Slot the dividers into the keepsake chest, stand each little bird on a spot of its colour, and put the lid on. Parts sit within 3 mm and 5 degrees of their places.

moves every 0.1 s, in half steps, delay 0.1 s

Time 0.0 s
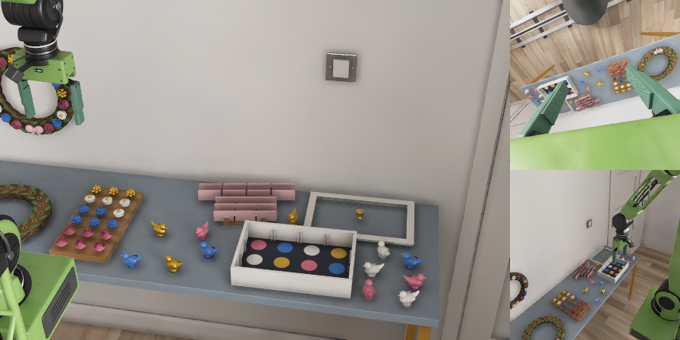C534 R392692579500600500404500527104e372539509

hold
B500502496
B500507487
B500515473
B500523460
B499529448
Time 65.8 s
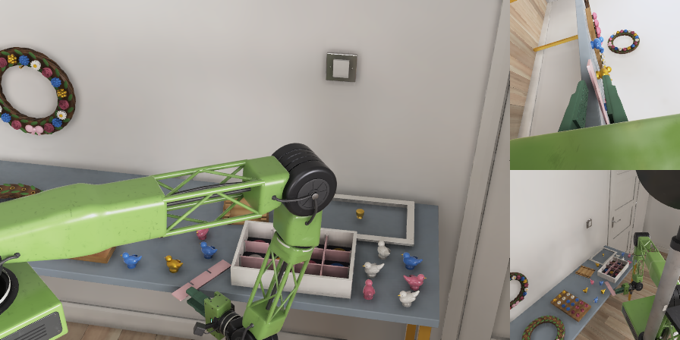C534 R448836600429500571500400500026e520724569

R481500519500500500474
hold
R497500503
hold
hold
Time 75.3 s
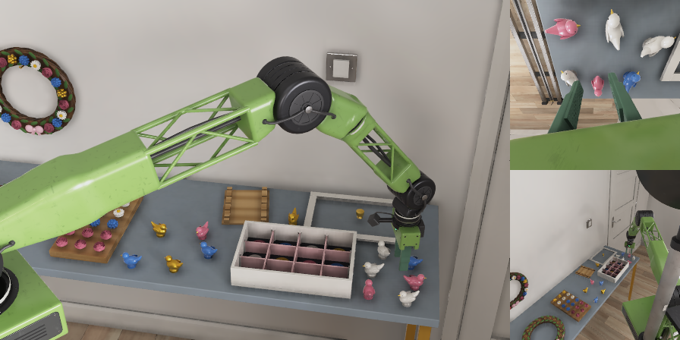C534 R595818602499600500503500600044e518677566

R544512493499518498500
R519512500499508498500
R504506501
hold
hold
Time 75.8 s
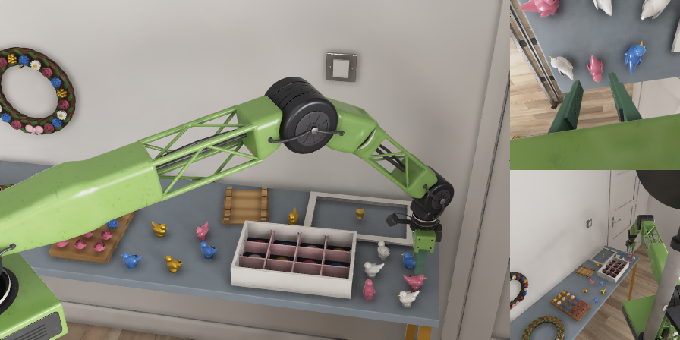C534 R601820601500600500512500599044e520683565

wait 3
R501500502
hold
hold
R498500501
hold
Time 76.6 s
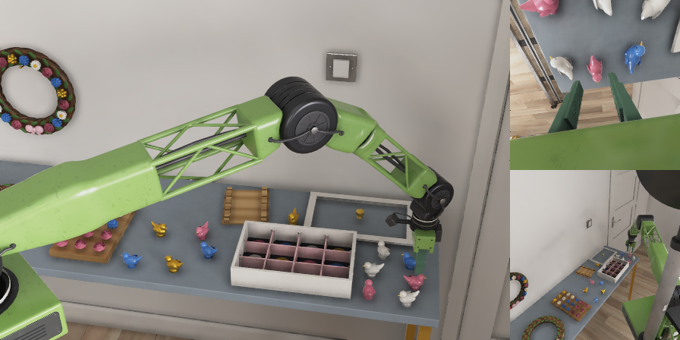C534 R601820601500600500512500599044e520683565

R500502500500502500500
R501512502500504500500
R501524502500504500500
R501542502500506500500
R501554502500506500500
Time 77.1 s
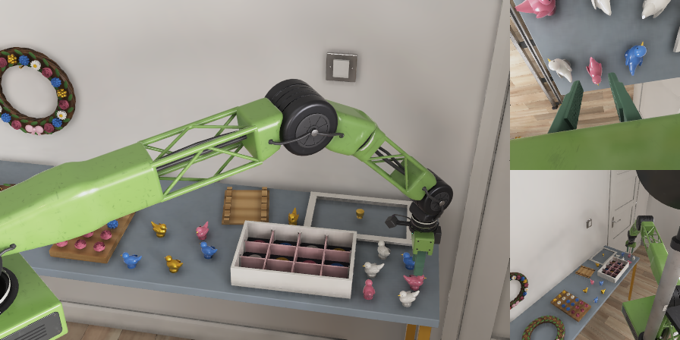C534 R601824601500600500514500599044e520688565

R500556500
R500548500
R500534500
R500522500
hold
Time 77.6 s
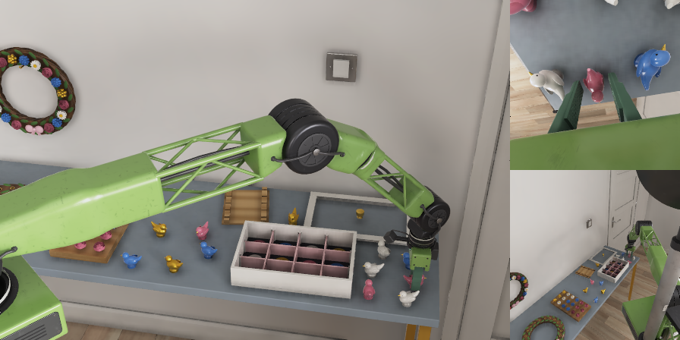C534 R601836602500600500516500599044e521698566

R500502500
R503500501500500500475
R500500500
hold
hold
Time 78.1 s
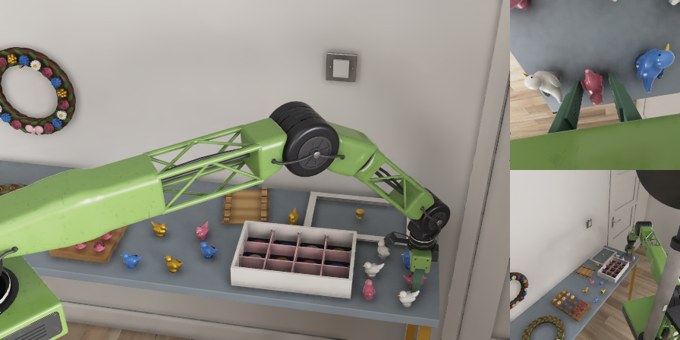C534 R601837601500600500516500599044e521698566

hold
hold
hold
hold
R500498500
R500486500
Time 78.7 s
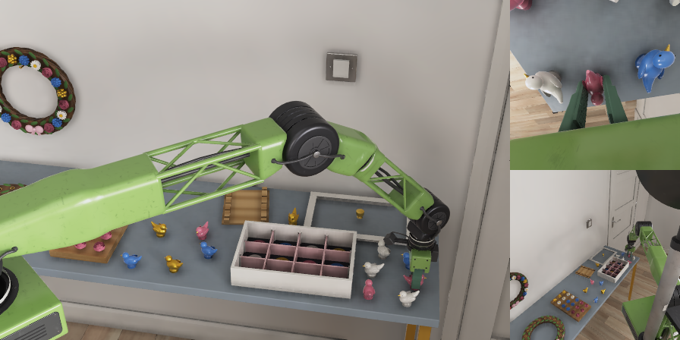C534 R601837601500600500516500599025e521698566

R500468500
R501438502
R498418501
R482420504
R465438510
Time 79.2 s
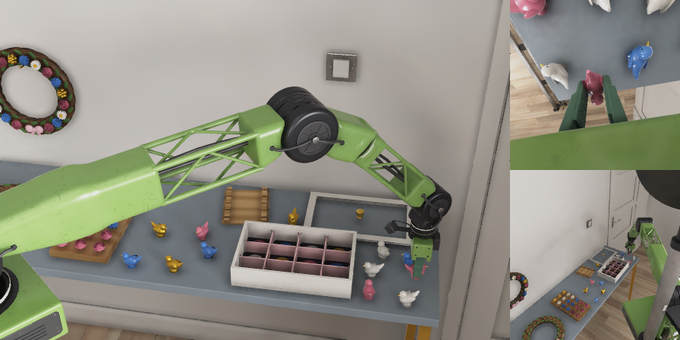C534 R601822602500600500516500599025e519683566

R440466521
R416486527
R405496531500502500500
R401498532
R400500530
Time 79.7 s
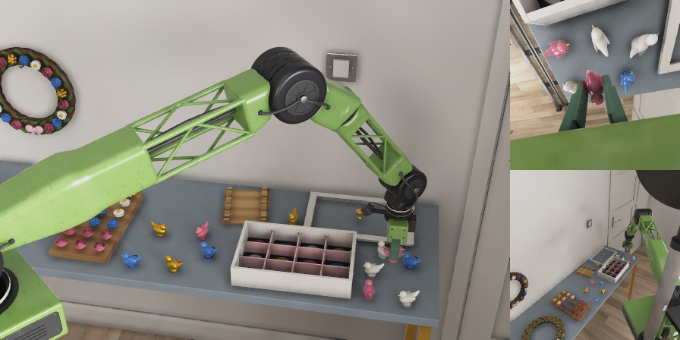C534 R581816608501600500517500599025e511665573

R400500530
R403498532
R403500532499502503500
R403500532
R403500532
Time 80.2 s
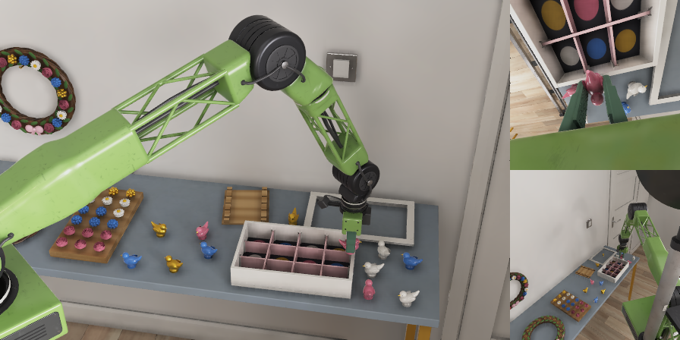C534 R554816616500600500518500598025e501654584

R411498529
R422500525500502500500
R446510517
R473514507
R492510503
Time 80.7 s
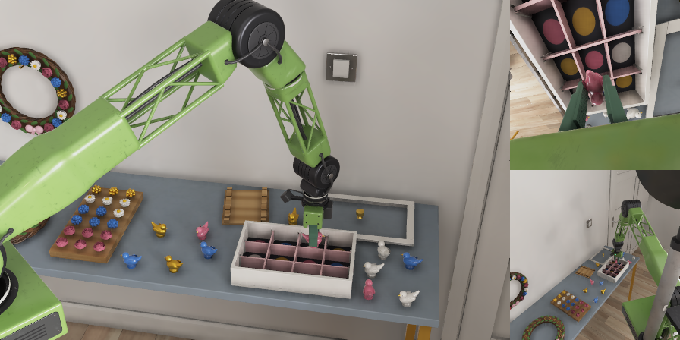C534 R533818622500600500519500598025e493650592

hold
hold
hold
R498514501
R498528501
R501544502
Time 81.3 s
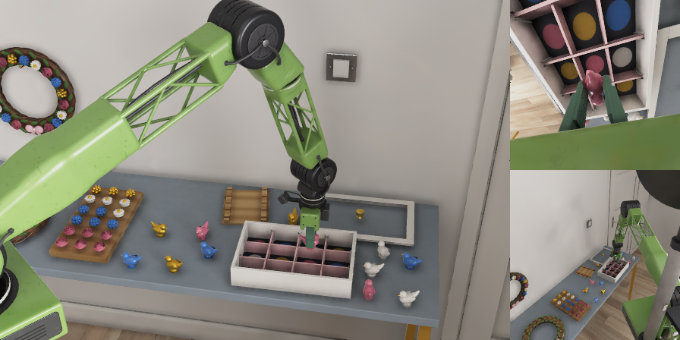C534 R533820622500600500519500598025e494653593

R500552500
R500554500
R500548500
R500534500
R500522500
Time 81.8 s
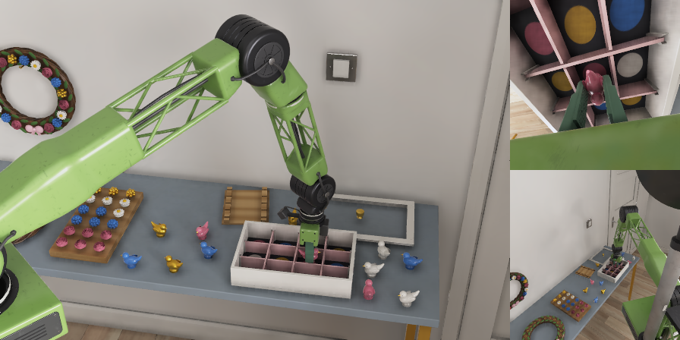C534 R533833622500600500519500598025e497664595

R500510500
hold
hold
hold
R500502500500500500510
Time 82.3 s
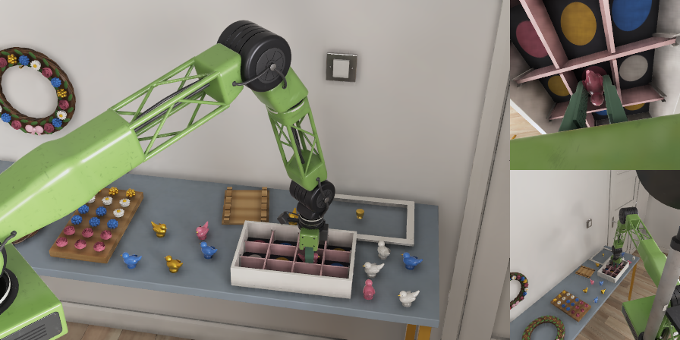C534 R533835622500600500519500598025e497665595

R500502500500500500506
hold
hold
R500490500
R500474500
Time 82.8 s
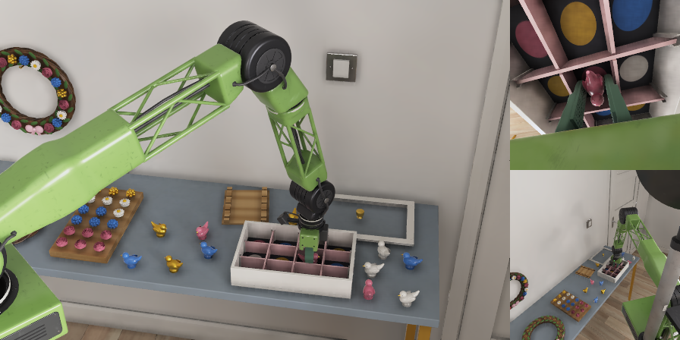C534 R533835622500600500519500598031e497665595

R500450500
R502426499500498500500
R510430492500486500513
R522454479500468500500
R538480468501450502500
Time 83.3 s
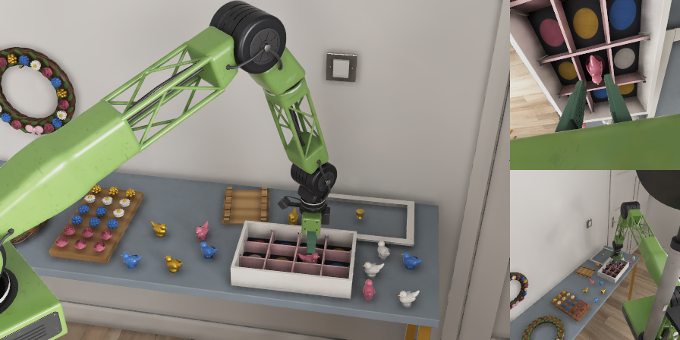C534 R535819620501600500507500600031e495652591

R546494463501436502500
R551500459500430500500
R551502457499428498500
R551500457500428500500
R551500457500428500500
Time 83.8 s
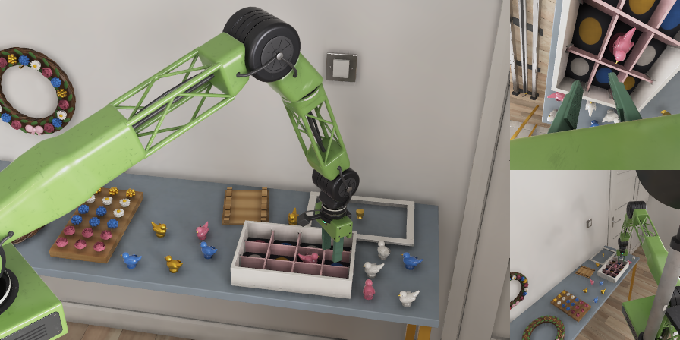C534 R549819609500600500446500584044e503653581

R553500458500428500500
R551500457500428500500
R551500457500428500500
R551500457499430498500
R549500459499430498500
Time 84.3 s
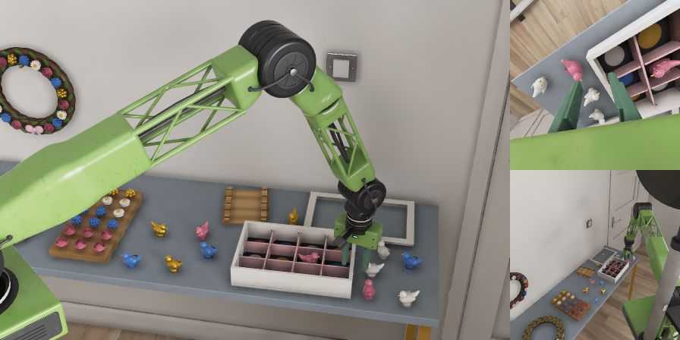C534 R563819598500600500405500532044e510657570

R538504468500446500500
R523512481500468500500
R510512492500484500500
hold
hold
